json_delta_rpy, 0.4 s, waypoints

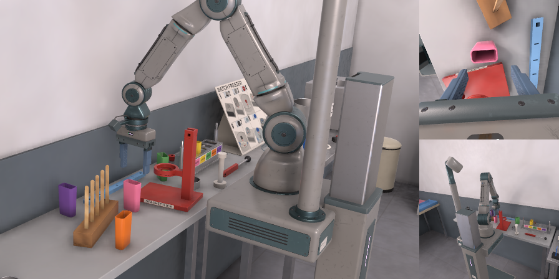R 467 122 132, 1 -1 -100, 100 -3 1, 72. Base. Camera -437 1356 701, 45 -84 -30, -87 -49 7

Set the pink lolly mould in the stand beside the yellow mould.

{"arm": {"position": {"x": -2.3, "y": 19.3, "z": -13.8}, "rotation": {"roll": 0.0, "pitch": 0.1, "yaw": 0.0}}}
